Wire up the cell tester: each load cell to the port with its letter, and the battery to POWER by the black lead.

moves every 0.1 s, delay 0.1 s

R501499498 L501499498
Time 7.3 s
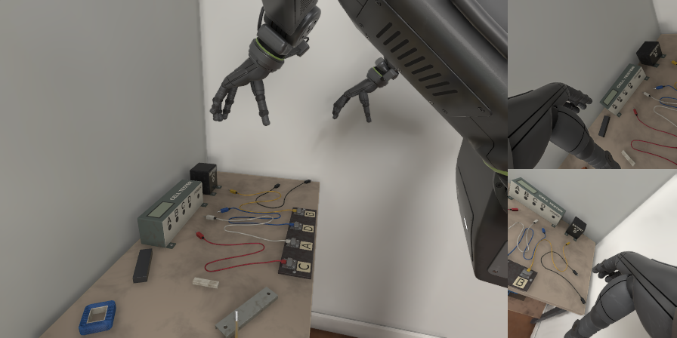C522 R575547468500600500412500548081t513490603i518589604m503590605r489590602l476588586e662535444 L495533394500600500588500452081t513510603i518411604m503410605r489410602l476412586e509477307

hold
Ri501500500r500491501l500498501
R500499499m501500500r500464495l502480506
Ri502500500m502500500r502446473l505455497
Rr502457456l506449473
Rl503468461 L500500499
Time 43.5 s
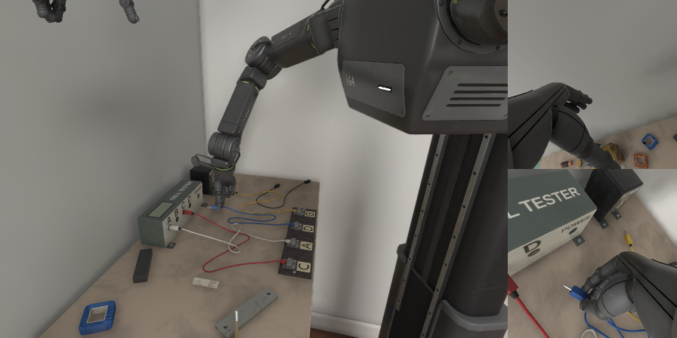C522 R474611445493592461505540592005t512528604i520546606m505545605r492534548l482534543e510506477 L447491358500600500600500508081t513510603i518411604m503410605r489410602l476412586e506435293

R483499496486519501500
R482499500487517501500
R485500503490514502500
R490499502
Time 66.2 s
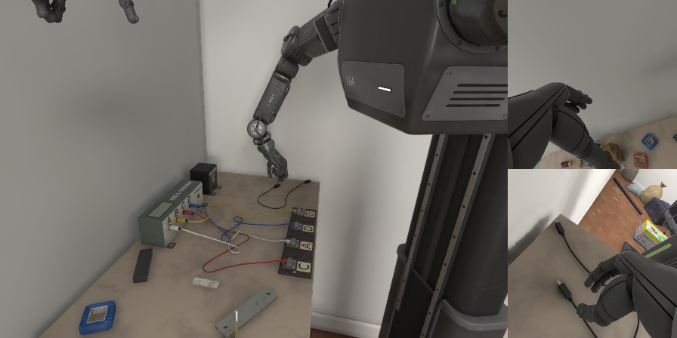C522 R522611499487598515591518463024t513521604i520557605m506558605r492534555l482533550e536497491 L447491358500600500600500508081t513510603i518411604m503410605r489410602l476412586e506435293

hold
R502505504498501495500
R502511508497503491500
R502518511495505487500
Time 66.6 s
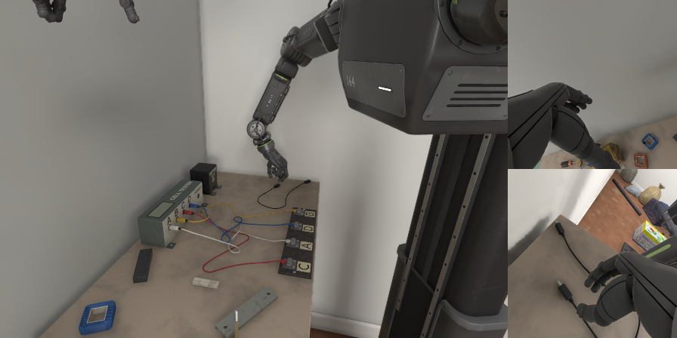C522 R523612500491599513591513461024t513521604i520557605m506558605r492534555l482533550e534500490 L447491358500600500600500508081t513510603i518411604m503410605r489410602l476412586e506435293

R501521509495506487500t500501500i500498500m500498500
R500521505496505490500t500502500i500499500m500499500
R501518502t500507499i500497500m499497499r500500498l500500498
R501512500499501498500t500503500i500497500m500496500r500499500l500500499
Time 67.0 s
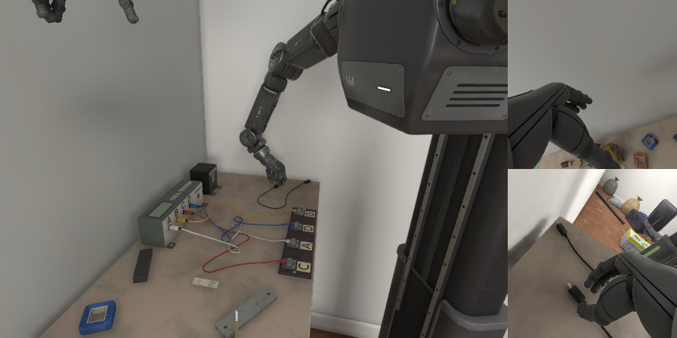C522 R523619503504600508590500456020t513524604i520556605m505556605r492534555l482533550e526511484 L446491358500600500600500508081t513510603i518411604m503410605r489410602l476412586e506435293

R502507499t500502500i500496500r500500501l500500501
Rt500501501i500496500m500496501l500500501
Rt500502501i500496500m500496500
Rt500503500i500496500m500495500
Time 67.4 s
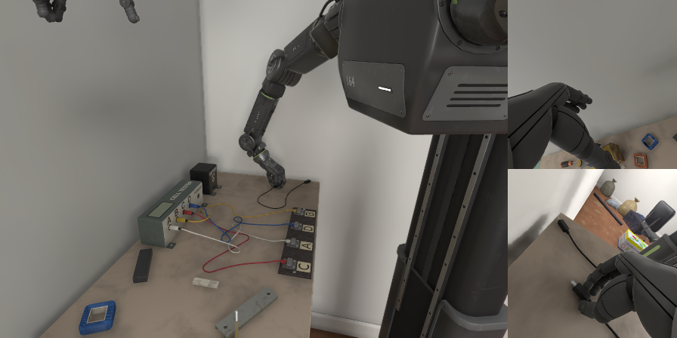C522 R524621503505600508590499456013t513526604i520551605m505551605r492534556l482533550e525513483 L447491358500600500600500508081t513510603i518411604m503410605r489410602l476412586e506435293

Rt500504500i500496500m500495500
Rt499500500i500501500m500495500
Ri500501500m500495500
Rt500503500i500498500m499500500
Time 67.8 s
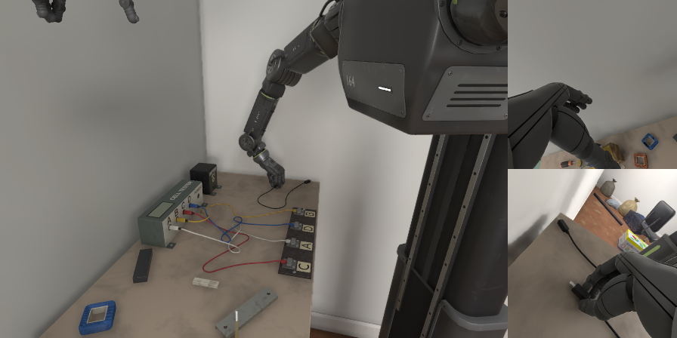C522 R523621502505600508590499456010t513526605i520551605m506546605r492534556l482533550e525513483 L447491358500600500600500508081t513510603i518411604m503410605r489410602l476412586e506435293

Rt501509498i499495499m500499499r500500499l500500499
Rt501513496i499493498m500497498r500500497l500500498
Rt501513496m500495498l501500498
Rt501513496i499493498l501500498
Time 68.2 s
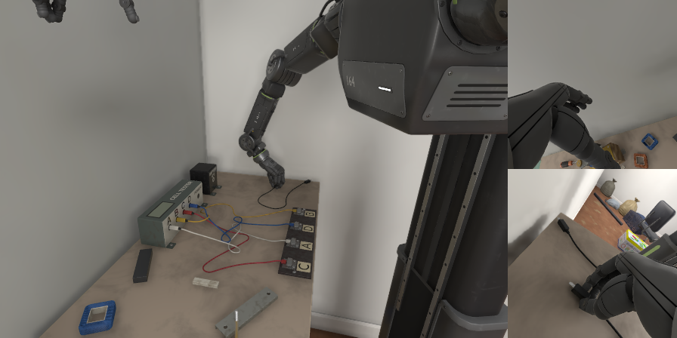C522 R523621502505600508590499456006t512529604i520549605m506547605r492534553l482533548e525513483 L447491358500600500600500508081t513510603i518411604m503410605r489410602l476412586e506435293

Rm499494497r500500498l501501498
Rt502512496r500500498
Rt502511497m499494498r500500498l500500498
R500496499500499500500t502510497m500495498r500500498l500500498
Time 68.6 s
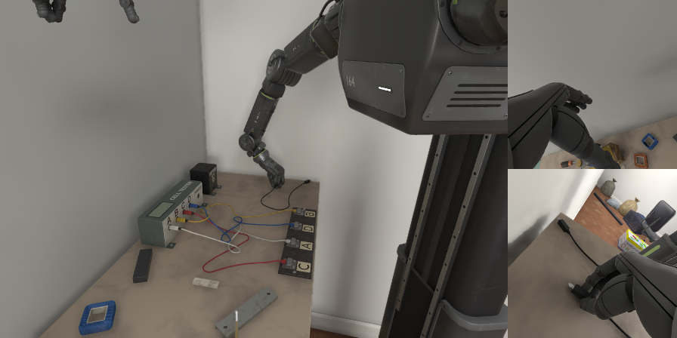C522 R523621503504600508590499456006t512529604i520549606m505546605r492534552l483534547e525513483 L447491358500600500600500508081t513510603i518411604m503410605r489410602l476412586e506435293

R500487497500498501500t502511497r500500498
R498478491501494502500r500500498l500500498
R493469481502488503500t501512496i499493498m500495498r500500498
R488467469502482505500t502513496l500501499
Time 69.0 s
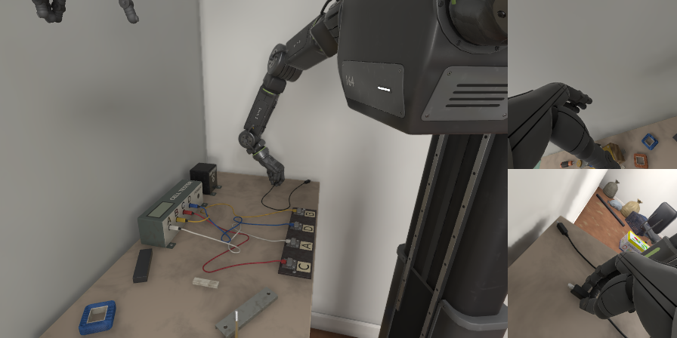C522 R522616500503600509592501461006t512529605i520548606m505546605r492534549l482534544e527506486 L446491358500600500600500508081t513510603i518411604m503410605r489410602l476412586e506435293

R483468460502478507500m499494498r499501499l500501499
R480471454502476508500i498492497
R478474452501475508500t502513496m499493497l500501499
R477475452501475508500
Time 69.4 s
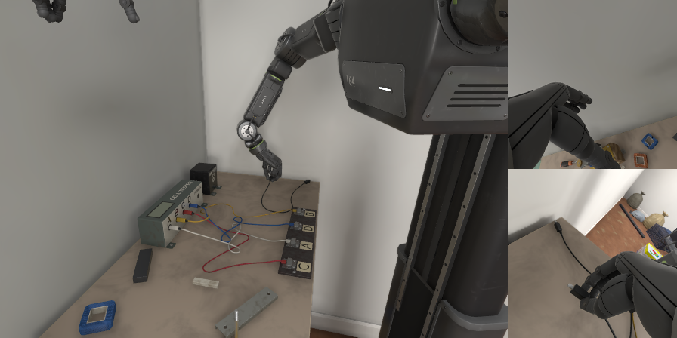C522 R517607489494599511598508482005t512529605i521548606m505546606r491535548l482535543e531499489 L447491358500600500600500508081t513510603i518411604m503410605r489410602l476412586e506435293

R477476452500475508500r500501499
R477476453500475508500
R477476453499475507500
R477476453499476507500
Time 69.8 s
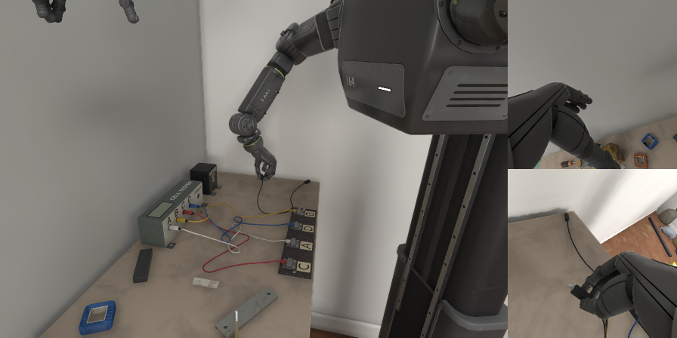C522 R507598472481598507597518514005t512529605i520548606m505546605r491535547l482535543e532496490 L447491358500600500600500508081t513510603i518411604m503410605r489410602l476412586e506435293

R477477453498476507500
R477477453498476508500
R477477453497475507500
R477476454497475507500
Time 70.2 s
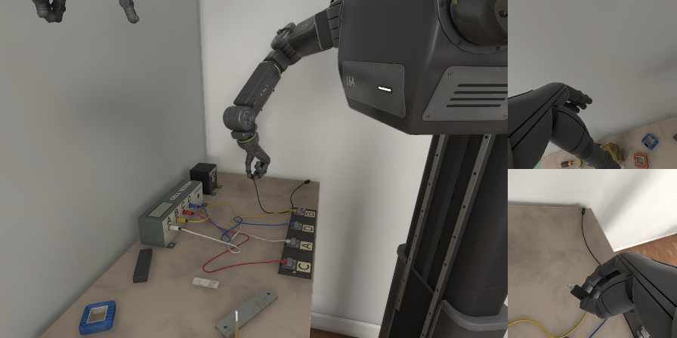C522 R499591457473596499588526539005t512529605i520548606m505546605r491536547l482535543e528496488 L447491358500600500600500508081t513510603i518411604m503410605r489410602l476412586e506435293

R477476454496475507500
R477477454496476507500e475499489
R476477453495476507500e472498486
R476477454495476506500e469494484
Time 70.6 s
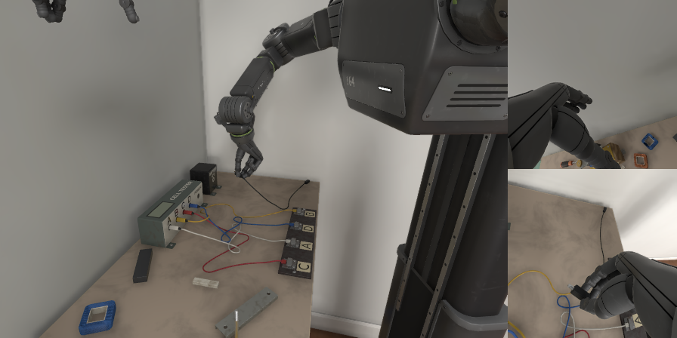C522 R490583442467594487572534561005t512529605i520548606m505546605r491536547l482535543e520496485 L447491358500600500600500508081t513510603i518411604m503410605r489410602l476412586e506435293

R476477453494475505500e467488483
R475479454494475505500
R471484456494475505500
R469495463494476505500
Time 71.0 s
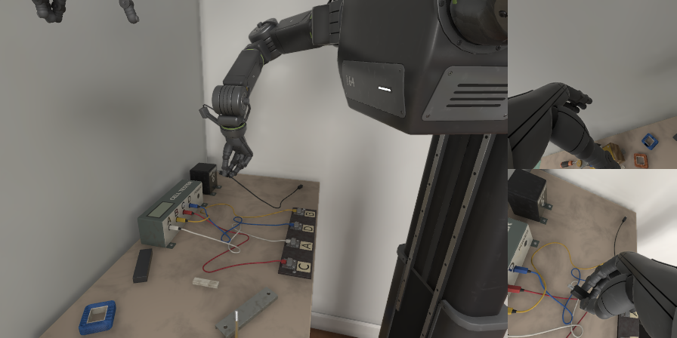C522 R482577429467591473554541574005t512529605i520548606m505546605r491536547l482535543e512494481 L447491358500600500600500508081t513510603i518411604m503410605r489410602l476412586e506435293

R469513478493476504500
R472530496493475504500
R479540516492475503500
R487543531493477503500
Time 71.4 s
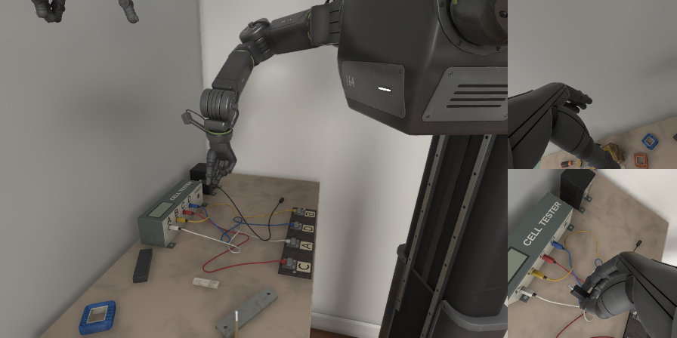C522 R471583422474586457527549583005t512529605i520548606m505546605r491536547l482535543e506495477 L446491358500600500600500508081t513510603i518411604m503410605r489410602l476412586e506435293

R495541545495483502500
R501539554497489502500
R505537561
R506536563
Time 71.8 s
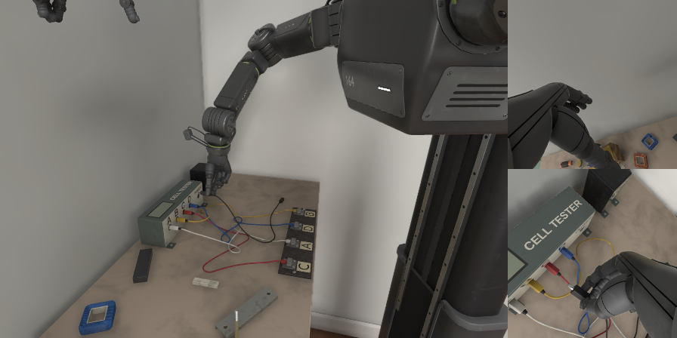C522 R470595435480584449513554583005t512529605i520548606m505546605r491536547l482535543e512497480 L447491358500600500600500508081t513510603i518411604m503410605r489410602l476412586e506435293

R504535561
R500534556
R494529544e502514498
R491522530e499514496
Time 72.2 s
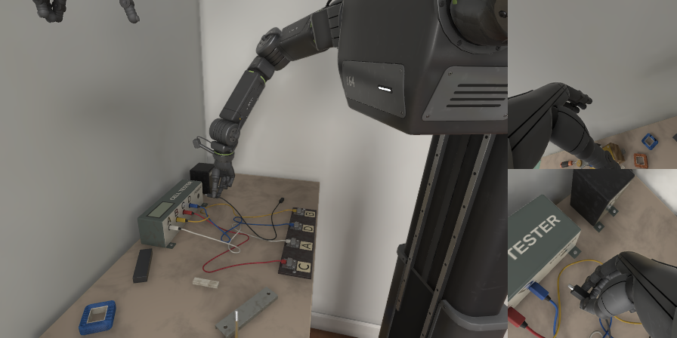C522 R471608456480583448512554583005t512529605i520548606m505546605r491536547l482535543e518501483 L447491358500600500600500508081t513510603i518411604m503410605r489410602l476412586e506435293

R492513516e497510496
hold
hold
hold
